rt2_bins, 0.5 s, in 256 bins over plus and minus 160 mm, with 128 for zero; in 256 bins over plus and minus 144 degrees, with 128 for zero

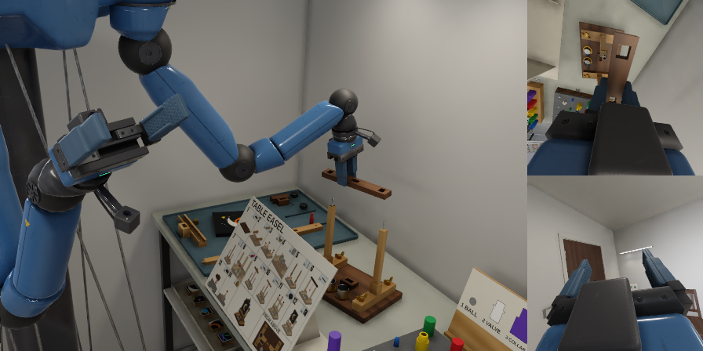R 530 -280 764, 80 -12 59, -14 -99 0, 94. L 409 642 335, 9 13 -99, 28 95 15, 29. Base. Camera 925 -688 943, -47 79 -40, 85 52 3

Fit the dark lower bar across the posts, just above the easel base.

0 128 128 128 128 128 128 0 128 128 128 128 128 128 255 151 107 128
